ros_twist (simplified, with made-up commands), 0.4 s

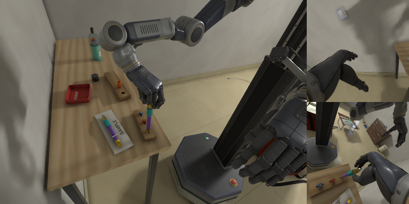R 514 60 959, -3 2 -100, -79 62 3, 24, tips 15 27 124, 24 66 125, 7 66 125, -10 41 66, -22 40 60. L 377 331 1043, 34 -7 -94, -78 -58 -24, 96, tips 15 12 123, 21 -106 124, 4 -106 125, -13 -107 122, -28 -104 102. Base. Camera 629 454 1323, -23 -71 -66, -97 25 7

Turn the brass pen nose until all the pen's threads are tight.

right_twist: {linear: {x: 0.000, y: 0.001, z: -0.001}, angular: {x: 0.00, y: 0.00, z: 0.00}}
right_gripper: {position: 0.015}
right_thumb: {thumb_x: 0.000, thumb_y: 0.011, thumb_z: 0.000}
right_index: {index_x: 0.000, index_y: -0.008, index_z: 0.000}
right_middle: {middle_x: 0.000, middle_y: -0.010, middle_z: 0.000}
right_ring: {ring_x: 0.000, ring_y: 0.000, ring_z: 0.000}
right_little: {little_x: 0.000, little_y: 0.000, little_z: 0.000}
left_twist: {linear: {x: 0.000, y: 0.000, z: 0.000}, angular: {x: 0.00, y: 0.00, z: 0.00}}
left_gripper: {position: 0.096}
left_thumb: {thumb_x: 0.000, thumb_y: 0.000, thumb_z: 0.000}
left_index: {index_x: 0.000, index_y: 0.000, index_z: 0.000}
left_middle: {middle_x: 0.000, middle_y: 0.000, middle_z: 0.000}
left_ring: {ring_x: 0.000, ring_y: 0.000, ring_z: 0.000}
left_little: {little_x: 0.000, little_y: 0.000, little_z: 0.000}
cmd_vel: {linear: {x: 0.000, y: 0.000}, angular: {z: 0.000}}
